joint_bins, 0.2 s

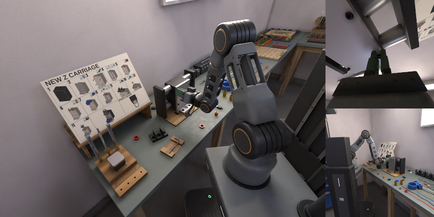R joints 80 35 134 -32 -80 24, 237 -446 173, 66 -75 -1, 71 63 31, 9. Torso joints 479. Base. Camera 337 301 637, 0 -80 -61, -100 6 -8

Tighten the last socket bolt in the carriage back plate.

128 128 128 128 127 206 1 128 128 128 128
